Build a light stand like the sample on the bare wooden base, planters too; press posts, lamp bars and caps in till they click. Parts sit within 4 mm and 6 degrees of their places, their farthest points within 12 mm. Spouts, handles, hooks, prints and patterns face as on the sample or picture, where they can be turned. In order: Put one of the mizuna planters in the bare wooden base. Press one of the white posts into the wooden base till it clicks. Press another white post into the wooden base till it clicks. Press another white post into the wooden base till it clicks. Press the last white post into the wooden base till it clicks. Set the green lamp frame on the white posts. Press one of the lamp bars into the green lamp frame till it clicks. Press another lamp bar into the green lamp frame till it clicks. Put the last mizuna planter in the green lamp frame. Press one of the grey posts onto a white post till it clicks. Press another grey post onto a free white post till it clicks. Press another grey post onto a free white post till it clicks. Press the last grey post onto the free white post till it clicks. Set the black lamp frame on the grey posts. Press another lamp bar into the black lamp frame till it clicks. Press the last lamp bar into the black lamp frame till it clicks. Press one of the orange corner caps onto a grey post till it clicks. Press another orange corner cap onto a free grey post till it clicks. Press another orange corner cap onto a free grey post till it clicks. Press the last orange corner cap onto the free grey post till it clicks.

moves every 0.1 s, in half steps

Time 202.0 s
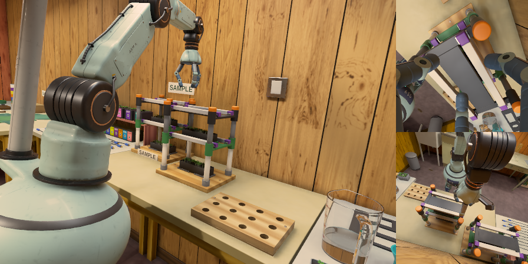C511 R495503527502600498599497485062t500461646i533519646m466520646e463449448

hold
hold
hold
hold
hold
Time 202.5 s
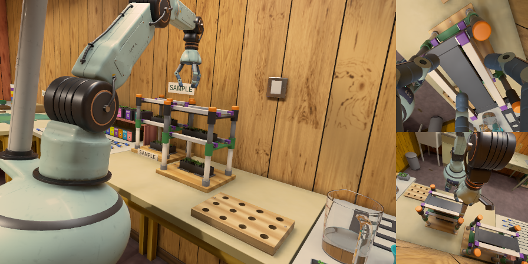C511 R495503527502600498599498485062t500461646i533519646m466520646e463449448

done
